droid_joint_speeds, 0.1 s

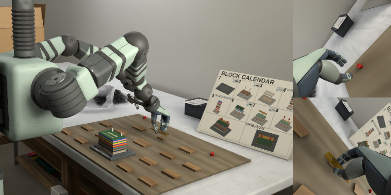R joints 117 -7 38 82 39 5 3, 597 -6 52, 1 0 -100, 100 -1 1, 14, tips 13 25 104, 20 52 105, 5 51 105, -8 34 53. L joints 108 21 32 56 21 -10 -36, 717 269 68, 6 0 -100, -100 1 -6, 29, tips 12 -19 104, 20 -60 105, 5 -60 105, -8 -34 56. Torso joints 657. Base. Camera -388 -1130 566, 61 75 -25, 78 -62 4

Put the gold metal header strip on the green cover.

[0.50, 0.19, 0.23, 1.01, 0.24, 0.25, 0.48, 1.00, 0.000, 0.000, 0.000, 0.000, -0.008, -0.009, 0.000, 0.000, 0.000, 0.000, 0.000, 0.000, -0.01, -0.01, 0.00, -0.02, 0.00, -0.01, 0.00, 0.64, 0.000, 0.000, 0.000, 0.000, 0.000, 0.000, 0.000, 0.000, 0.000, 0.000, 0.000, 0.000, 0.000, 0.000, 0.000, 0.00]
